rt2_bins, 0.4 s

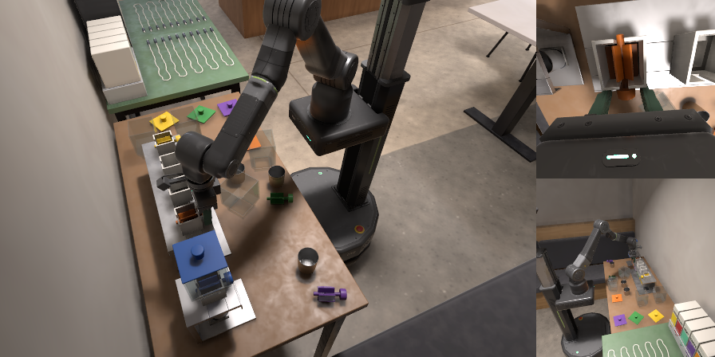R 618 299 161, 8 2 -100, 1 -100 -2, 46. Base. Camera 652 853 912, -24 -61 -76, -92 39 -1

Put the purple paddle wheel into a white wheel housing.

0 125 130 152 128 128 126 147 128 128 128
